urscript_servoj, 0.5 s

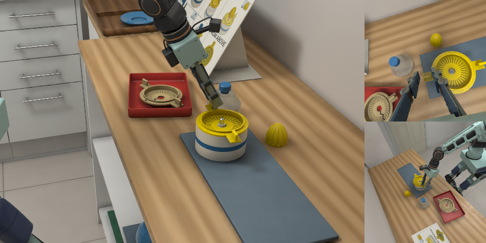R joints -63 37 -58 108 -119 -35 -47, 591 187 974, 44 14 -88, 32 -95 1, 34. Torso joints 336. Camera 529 -868 1526, -1 86 -51, 100 2 2
servoj([-1.1005, 0.6425, -1.0206, 1.8793, -2.0750, -0.6087, -0.8288])
rq_move(192)
set_torso([0.336])

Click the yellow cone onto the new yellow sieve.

servoj([-0.9909, 0.7541, -1.0358, 1.6589, -2.1151, -0.7405, -0.6899])
rq_move(118)
